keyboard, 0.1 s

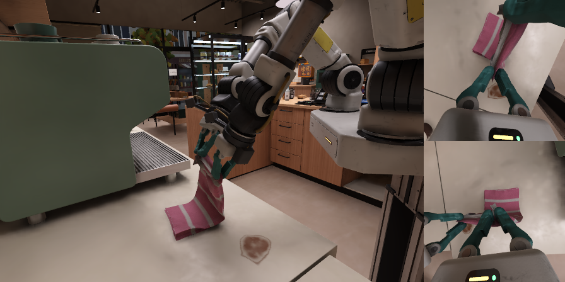R -37 186 550, -47 79 -39, -56 7 82, 2. L 9 212 471, -41 89 21, 79 23 56, 3. Camera 364, -1 28 96, 100 5 0

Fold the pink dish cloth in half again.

R> d4 f5 w3 x2 L> d4 f5 w3 z2
